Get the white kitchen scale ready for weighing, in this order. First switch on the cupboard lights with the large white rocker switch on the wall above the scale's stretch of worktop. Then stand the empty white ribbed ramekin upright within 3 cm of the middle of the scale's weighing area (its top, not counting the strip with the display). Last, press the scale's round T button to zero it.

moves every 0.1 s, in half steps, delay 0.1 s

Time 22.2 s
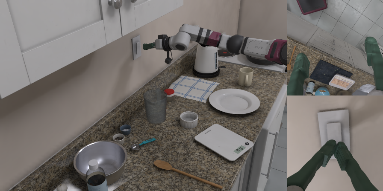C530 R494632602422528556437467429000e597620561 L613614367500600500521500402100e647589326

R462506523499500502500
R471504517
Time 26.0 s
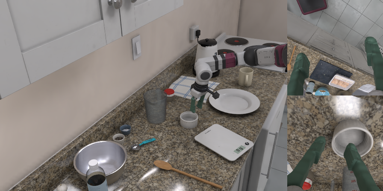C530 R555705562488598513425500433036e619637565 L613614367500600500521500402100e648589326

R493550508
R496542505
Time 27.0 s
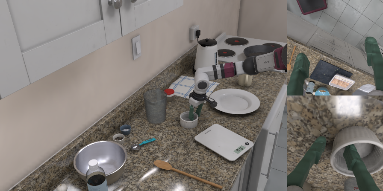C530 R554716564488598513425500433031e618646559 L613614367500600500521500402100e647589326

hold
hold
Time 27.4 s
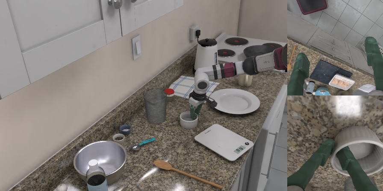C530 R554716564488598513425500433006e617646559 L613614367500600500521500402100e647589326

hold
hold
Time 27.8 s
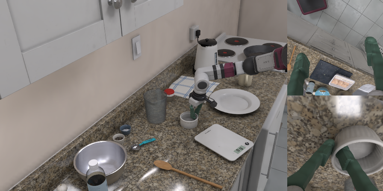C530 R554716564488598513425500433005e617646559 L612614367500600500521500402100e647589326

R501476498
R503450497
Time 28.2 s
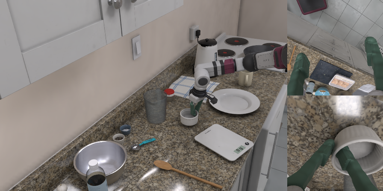C530 R554709563488598513425500433005e618642562 L612614368500600500521500402100e647589326

R545454442
R560482423
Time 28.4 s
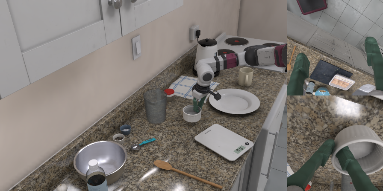C530 R558702559488598514425500433005e620637565 L612614368500600500521500402100e647589326

R567496417
R567500417
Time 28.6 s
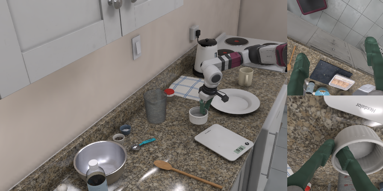C530 R565701550488598514425500433005e624635566 L613614367500600500521500402100e647589326

R564500418
R558502423
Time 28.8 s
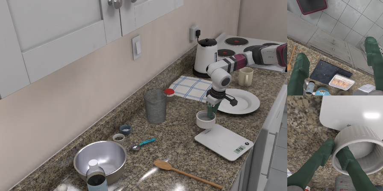C530 R572701541488598514425500433005e627636566 L613614367500600500521500402100e647589326

R550506435
R542510447
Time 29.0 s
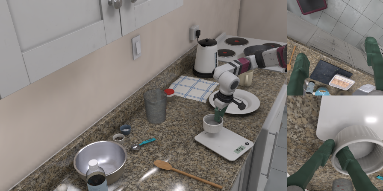C530 R578702533488598513425500433005e629640565 L612614367500600500521500402100e647589326

R528516463
R517518476
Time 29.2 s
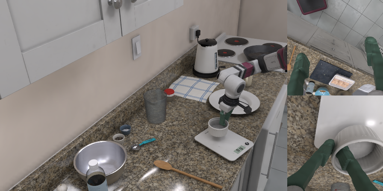C530 R582703528488598513425500433005e632645562 L613614367500600500521500402100e647589326

R508512488
hold
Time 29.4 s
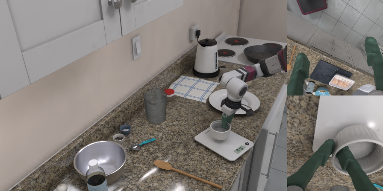C530 R584705526488598513425500433005e633649560 L613614367500600500521500402100e647589326

hold
hold
R500510500
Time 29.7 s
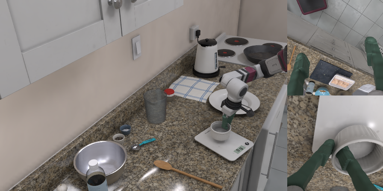C530 R584705526489599513425500433005e634650559 L612614367500600500521500402100e647589326

R500522500
R502524501
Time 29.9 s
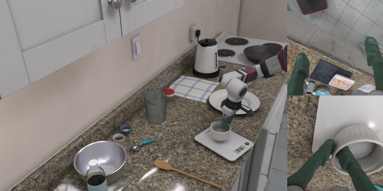C530 R584706526489599513425500433005e634651559 L612614367500600500521500402100e647589326

R503520499
R501516498
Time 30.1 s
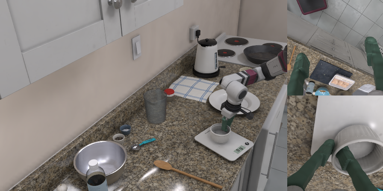C530 R584709526489599513425500433005e636653557 L612614367500600500521500402100e647589326

R500512500500500500524
hold
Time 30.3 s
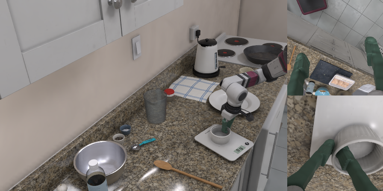C530 R584711526489598513425500433005e637655556 L613614367500600500521500402100e647589326

hold
hold
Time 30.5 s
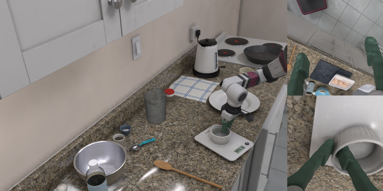C530 R584712526488598513425500433005e637655556 L613614367500600500521500402100e647589326

hold
hold
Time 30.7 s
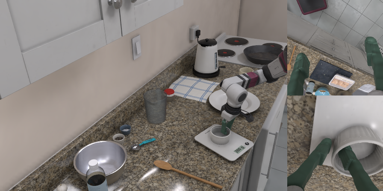C530 R584712526489599513425500433019e637655556 L613614367500600500521500402100e648589326

hold
hold
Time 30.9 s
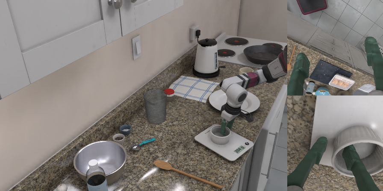C530 R584712526489599513425500433030e637655556 L612614367500600500521500402100e647589326

hold
hold
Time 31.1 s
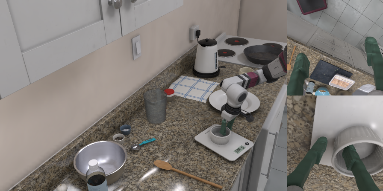C530 R584712526489599513425500433030e637655556 L613614367500600500521500402100e647589326

R501480496
R506456494500500500470
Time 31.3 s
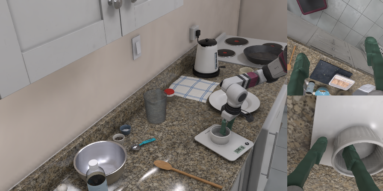C530 R584712526489599513425500433030e637655556 L613614367500600500521500402100e647589326

R516442484497502497500
R529438470492502491500
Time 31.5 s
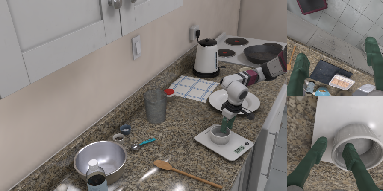C530 R584707525488598513426500433030e635652558 L612614367500600500521500402100e647589326

R550458454486500487500
R566488442482500485500
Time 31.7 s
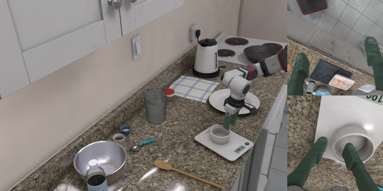C530 R588700522491599510425500434028e632648560 L613614367500600500521500402100e647589326

R570510439482500483500
R563522446482500483500
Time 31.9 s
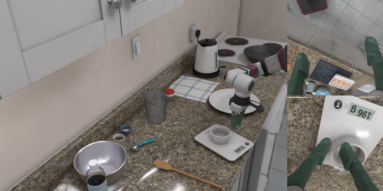C530 R594699516496600504425500434013e634650560 L612614367500600500521500402100e647589326

R545536461484500486500
R527544476487500489500
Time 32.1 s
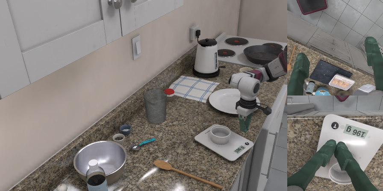C530 R602701510502600497425500434000e639655555 L613614367500600500521500402100e647589326

R512540489492500493500
R504530495496500494500
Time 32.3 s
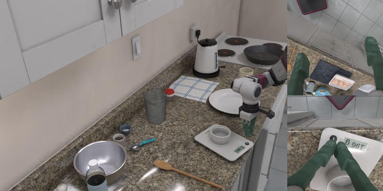C530 R605706507506599492425500434000e644659552 L613614367500600500521500402100e647589326

R501516498497500497500
hold
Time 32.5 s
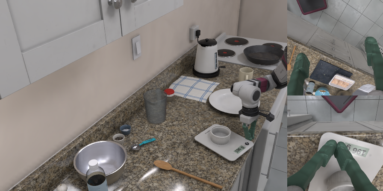C530 R605709506509599491425500434000e646661550 L613614367500600500521500402100e647589326

hold
hold
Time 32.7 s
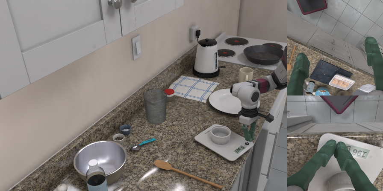C530 R605710506509599490425500434000e646661550 L612614367500600500521500402100e647589326

R502516501
R502532501
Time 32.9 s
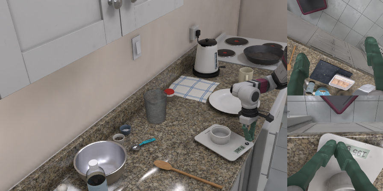C530 R605710506509599490425500434000e646661550 L613614367500600500521500402100e647589326

R503530499
R503522499
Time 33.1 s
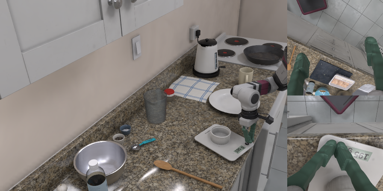C530 R606713506509599490425500434000e648662548 L613614367500600500521500402100e647589326

R500516500
R499510502
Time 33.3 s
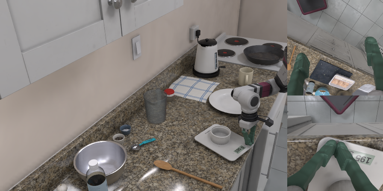C530 R606716506509599490425500434000e650663546 L613614367500600500521500402100e647589326

R500506500
hold
